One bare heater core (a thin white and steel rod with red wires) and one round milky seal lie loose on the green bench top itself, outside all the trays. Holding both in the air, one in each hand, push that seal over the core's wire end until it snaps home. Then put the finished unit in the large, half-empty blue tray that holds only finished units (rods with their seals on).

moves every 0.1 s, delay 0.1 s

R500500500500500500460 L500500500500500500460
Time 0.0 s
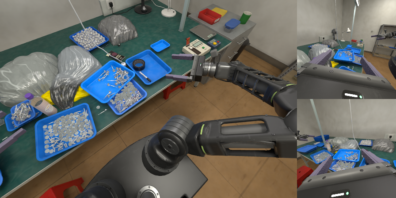C558 R530610370407521532529487595110e590558273 L374617301552512585584513447110e393571192

R497499504499501499460 L501501501499500500460
R493499511498502498460 L503504503498501501460
R485498522495504497460 L506511507497502502500
R475497534493506495460 L509518512495503504460
R468496539492507494460 L510521515493504504460
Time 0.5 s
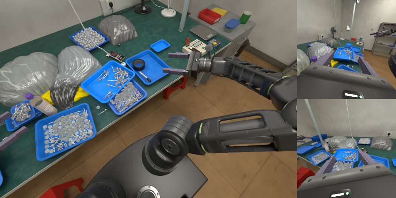C558 R525610377410526534533491594081e588556277 L376620303554516583582512445087e392571193

R464496539492508495460 L510522515492505504460
R461497535493509495468 L511522514493504505460
R459497531493509495500e481486523 L512522514493504505464
R458498527493509496500 L512522514493504504500
R458498523494509497500 L511522515492504504500
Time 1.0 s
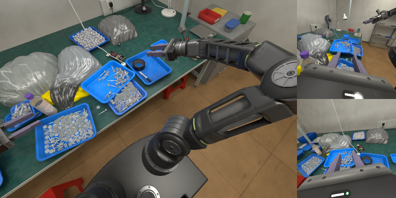C558 R504608396418540542545500589037e578546292 L382633311558531575576511436042e389572201

R455500519494509497500 L511521514492504505500
R452501516494510497500 L511521513493504505500
R449503512494510498500 L511522514493504504500
R450504507495509498500 L511522514493504504500
R452506502495509498500 L511521514493504505500
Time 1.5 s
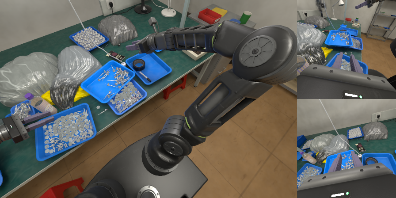C558 R478609405428550549560508580036e563539303 L388645320561545565570507429028e385573211

R453508498495509498500 L512521513493504505500
R453510493496509499500 L512521514493504505500e496506522
R453512489496509499500 L512521514493504505500
R455514484496510498500 L510519512493504504500
R457516481496510498500 L509516510494503503500
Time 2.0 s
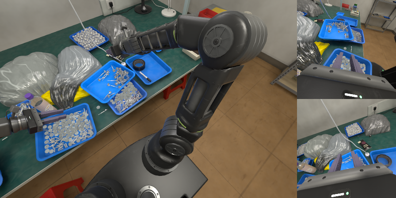C558 R451616402439557555573512568036e545536310 L394657328562558553564502423028e383576223

R461518478496509499500e461498503 L506511506496502503500
R463520474497509499500e459499500 L504506504498501502500
R466522470497509498500 L502502502
R470525469497509498500 L501500500
R474526467498509498500
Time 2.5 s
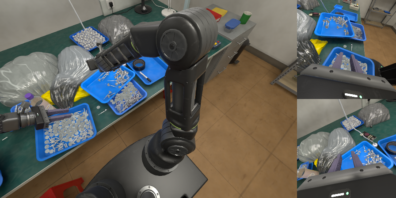C558 R430628388452563560584513553036e524535311 L396662331562563548561500421028e383578230

R478528463499510497500
R482530461499510497500
R487530462499509498500
R492531462500509497500
R496532461501509497500
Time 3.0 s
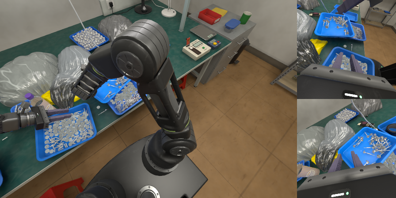C558 R420644368467567567593510536036e503539306 L396662330561563548561500421028e383577230

R500533461502509497500e463516478
R504533463502508497500e465518476
R508535465503508497500
R511537469503508497500
R511536478503506497500
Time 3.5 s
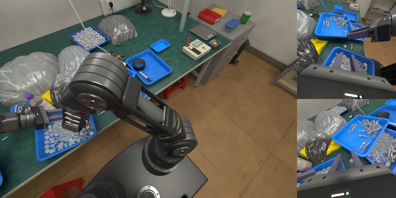C558 R422663348482565574598503521036e483548294 L396662331561563548561500421028e383577230

R510532489502504498500
R507524496501502499500
R504515501
R502507502
hold
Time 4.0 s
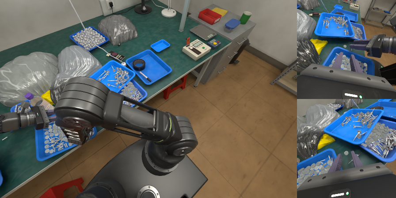C558 R425677344488563577599500515036e472558289 L396662331561563548561500421028e384577230

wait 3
L502499500
R502499500
L502498500
hold
L502499500
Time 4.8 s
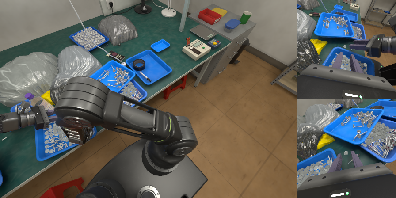C558 R425677344488563577599500515036e472558289 L396662331561563548561500421028e384577230

hold
R501501501500500500495
R498506505
R496512510
R496518516
R496520520
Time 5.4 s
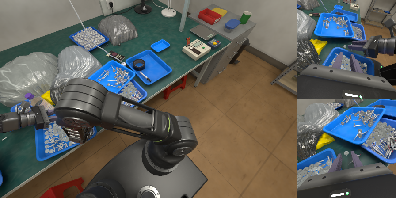C558 R424680346488563577599500515031e470561290 L396662331561563548561500421028e384577230

R497518520
R498515516
R499510511
R500506507
hold
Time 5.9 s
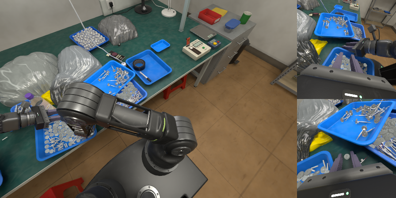C558 R422688355488563577599500515031e465569294 L396662331561563548561500421028e384577230

R501505505
hold
hold
hold
R501502504
R501500503500500500469
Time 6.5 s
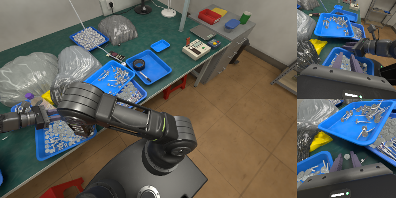C558 R421688356488563577599500516031e465569295 L396662331561563548561500421028e383577231

hold
hold
hold
hold
R502500501
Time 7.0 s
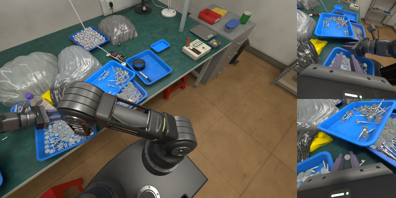C558 R422688356488563577599500516021e465569294 L396662331561563548561500421028e384577231

hold
hold
R502499499
R502495494
R503489488
R504482483498500501500
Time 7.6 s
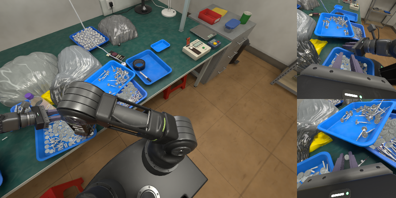C558 R422688355488563577599500516018e466568294 L396662331561563548561500421028e384577230

R504477481495499503500e517474496
R504474482490498505500
R504472484486498507500
R504470490485498509500
R504469497485498509500 L502499500
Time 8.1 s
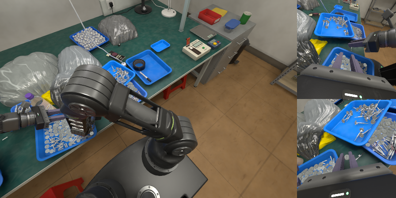C558 R424675346481572567598510518018e478553295 L397662331562563548561500421028e384577230

R503469505484497508500 L509499502499500501500
R502471511484497508500 L519500506
R502474517484498508500 L534503512499500502500
R502478522484498509500 L546506516498500503500
R502482527484497509500 L549512517498500503500
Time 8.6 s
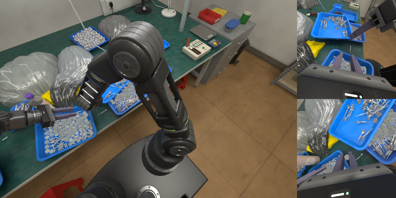C558 R424660349466584542594530516018e503539309 L404663334561564547561500421028e385575232

R502486530485497509500 L546518517498500503500e503503521
R501490529487497508500 L539522515498500503500
R502494526488497507500 L531522512
R503497519491498506500 L520517508499500501500
R503499512494498504500 L512511504499500501500
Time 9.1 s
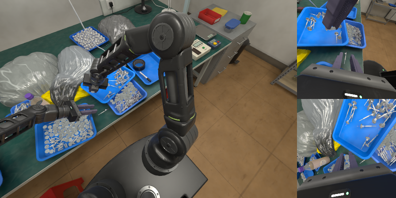C558 R424653364452586518588547510018e522544328 L427673342558569545561500421028e386576244

R502500505497499502500 L506505501
hold
R501500499
hold
L500499500
hold
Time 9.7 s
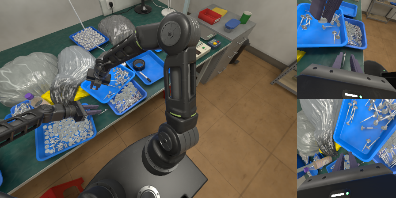C558 R425653367448585512586551508018e526548334 L430676344557570544561500421028e387577247

hold
R500500499
hold
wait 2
L499509499500500500485
L498519499
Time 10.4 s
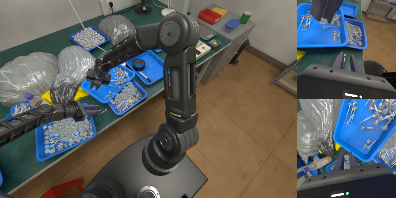C558 R425653367449585512586551508018e526548334 L430676344557570544561500421028e387577247

L498525499
L499524499
L500519499
L500511499
L501504499
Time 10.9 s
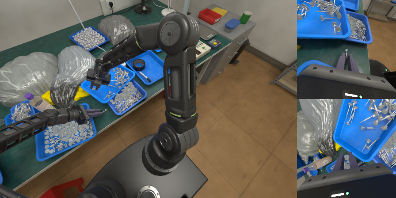C558 R425653367449585512586551508018e526548334 L429688344557569544561499421013e385586249

hold
hold
L500500499
L499500499500499500487
hold
hold
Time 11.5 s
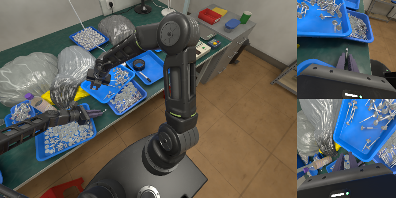C558 R425653367449585512586551508018e525548334 L429689344557569544562500421013e384587249

hold
hold
L501500498
R501499499 L501499498
R502499498 L500496498
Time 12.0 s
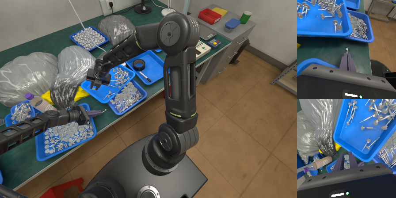C558 R425653367449585512586551508018e526548334 L428689343557569545562500421001e384587249

R503499496500500501500 L499491498
R504500494497500505500e513505506 L497481495
R506500492495501509500e525511513 L494474493
R507500491493501513500 L493472492500499498500
R507500491492501515500 L493471493499497496500
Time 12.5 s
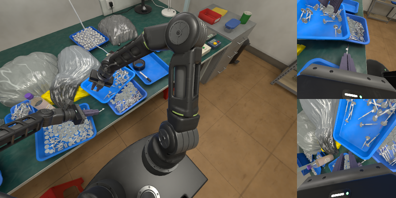C558 R427653365441580508581559504018e531549336 L426680341557569545562500422001e385581246

R507501491492501515500 L494471494498494492500
R507500492493501515500e543537522 L494471495498492489500e497496480
R506500492493501515500 L494472496498491488500
R506500492492501515500 L495472497498491489500
R507500493493501514500 L496473497499492489500
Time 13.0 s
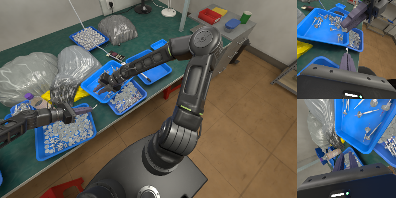C558 R430653360422562499562578493018e553565346 L422664339561561551571486431001e385575236

R506499494494501513500 L496477497499492490500
R504499494495501509500 L498483498499494493500
R503500496497500505500 L499489499499497496500
R501500498499500503500 L500495499500499498500
hold
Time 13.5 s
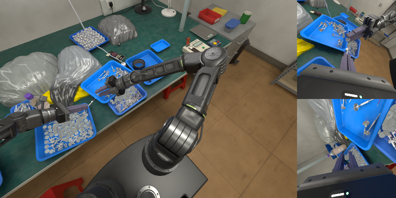C558 R433653358412547495547587485018e568585349 L421655338563554556576475440001e386572229

hold
hold
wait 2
L499500499
hold
L500499498
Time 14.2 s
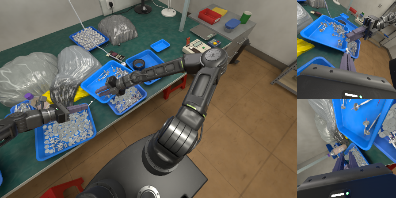C558 R433653358412547496547587484018e569587349 L421655338563554556576475439001e385572229

hold
hold
L501499505501499499500
L502499510
L503499509501499499500
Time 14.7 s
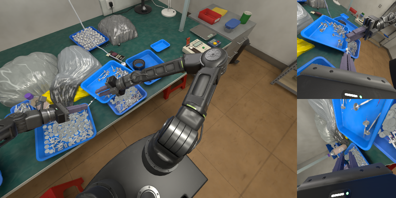C558 R433653358412547496547587484018e569587350 L421655338563553557576475440001e385572229

L504498506
L505497505
L506497507
L507498508
L507498508
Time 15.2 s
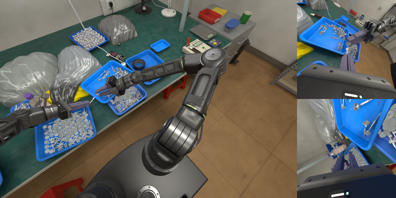C558 R433653358412547496547587484019e569587349 L423654343563552558576474440001e385573232

L507497507
L506497507
R500500498 L505498505
R499500496500499500500 L503498503
L503497501501500499500
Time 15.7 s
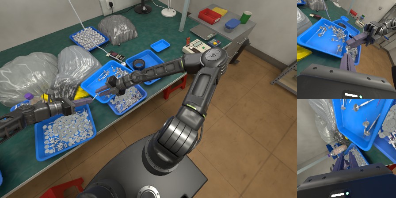C558 R433654358412547496547587484020e569587349 L426654347563552558576474440001e386573236

L503497501
hold
hold
R498500494499499500500 L504497503502500499500
R496500492499498500500 L505497505
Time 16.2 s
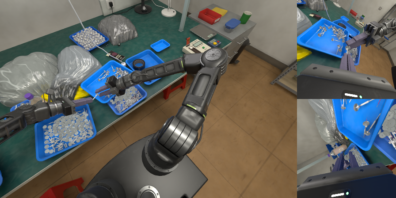C558 R433653358412547496547587485020e569587349 L426654347563552558576474441001e386573236

R495501490 L506496506503499498500
R494501488498497500500 L508495507503499497500
R494501486 L509495508503500497500
R493501485 L510495508503500498500
R493501485499496501500 L510495508
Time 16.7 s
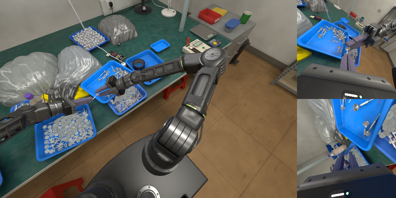C558 R432654358412547496547587484020e569587350 L426654348563550559576474441001e385575235

L510495507503500498500
hold
L509496506
R495500487
R497499491499498500500 L508497504501501500500
R500498495500499500500 L506498502499501501500
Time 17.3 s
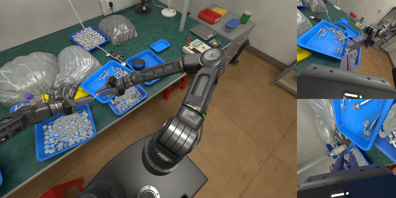C558 R432654358412547496547587484020e569587350 L426653348563550560576474441001e385575235

R501498498 L503499499498501501500
R502498501501500500500 L499500496499501501500
hold
L498501497
hold
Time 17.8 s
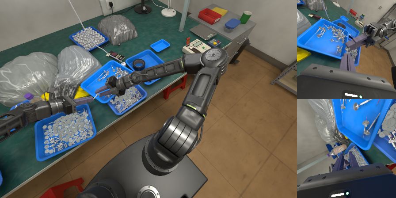C558 R433653357412547496547587485020e569587349 L427653348563553557576475440001e386573237

hold
R501499501500500500516 L499500498
R501499500 L500500499500500500500
R503497500
R506495500 L500499500
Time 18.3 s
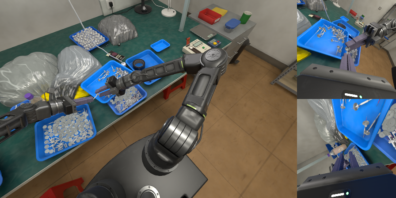C558 R433654358412547495547587485026e569587349 L427653348563552558576474440001e386573237

R512492501 L499499507500500502500e499504505
R517489503501499500500e520507489 L497500517501499503500e500506511
R518488507506496500500 L493503533503499505500
R515488512512493500500 L490506547504499508500
R510490517515491500500 L489510552504499509500
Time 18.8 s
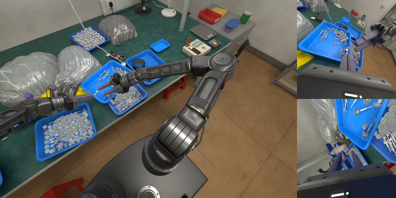C558 R439649360412547495548587489036e577589345 L425654357560554559577479440001e386576243

R505491519515490500500 L489514552504499509500
R500493520515490500500 L491521549504498509500
R496495520515491500500 L492528544504498508500
R494496518514492500500 L494532534504499506500
R493497515512493500500 L497534523503499505500
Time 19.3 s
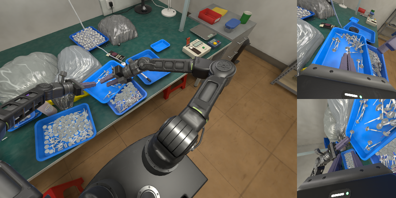C558 R441645371413549493547586522036e578598345 L419664384551558563580495440001e392587265

R494498510508495500500 L499526512
R496498505505498500500 L500517504
R499499502503499500500 L499511500
L499507499
hold
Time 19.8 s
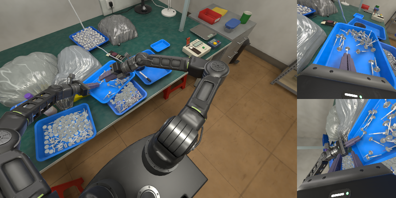C558 R439645376414550493544581538036e575601348 L419677391548559565580500441001e395598271

hold
hold
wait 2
R499498498
hold
hold
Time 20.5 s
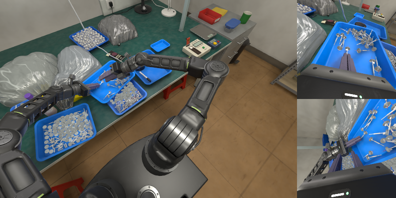C558 R439644376414550493544581538036e575601348 L418678391548559565581500441001e395599271

hold
L500499498500500500521
hold
hold
hold
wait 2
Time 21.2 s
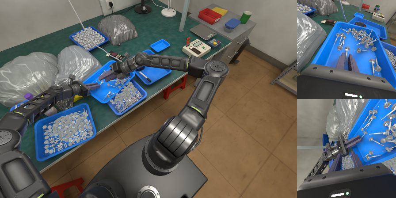C558 R439644376414550493544581538036e575601348 L418678391548559565581500441019e395599271

hold
hold
L499493499
L499483497
L495471491
